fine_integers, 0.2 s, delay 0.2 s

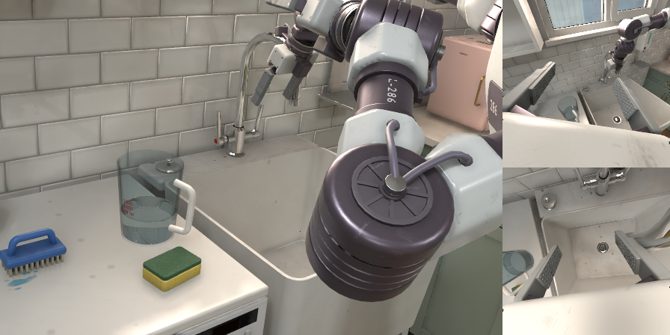R 477 -507 543, 31 -26 -91, -65 -76 0, 96. L 429 -67 807, 43 -90 -7, -85 -38 -37, 104. Camera 434 815 942, 5 -91 -41, -99 -10 11
47677,-50712,54306,27624,-10119,5922,9606,42884,-6726,80675,14606,-13609,17314,10400

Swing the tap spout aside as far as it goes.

43057,-55639,54319,28852,-7396,6164,9614,42910,-6747,80662,14606,-13600,17327,10400
